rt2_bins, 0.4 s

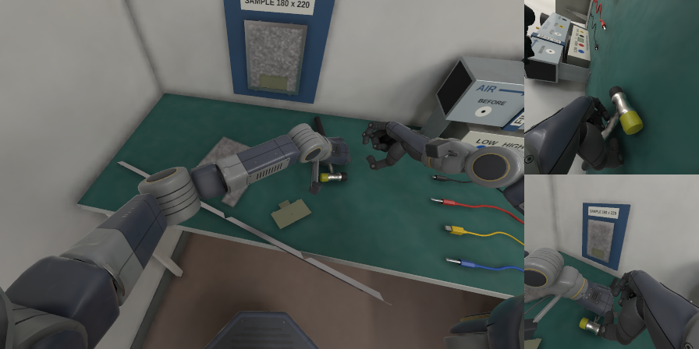R 498 -242 141, 20 55 -81, 95 8 29, 17, tips 17 25 106, 17 69 108, 6 43 74, -10 40 67, -22 39 60. L 585 -197 0, 52 3 -85, -6 100 0, 21, tips 17 -22 107, 17 -72 107, 6 -44 74, -10 -40 66, -21 -39 59. Base. Head 1 53. Camera 108 -1 562, 60 1 -80, 2 -100 0

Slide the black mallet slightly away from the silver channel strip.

0 128 128 128 128 128 128 211 128 128 128 128 128 128 128 128 128 128 128 128 128 128 128 128 128 128 128 128 128 248 128 120 128 129 137 128 128 128 128 128 128 128 128 128 128 128 128 128 128 128
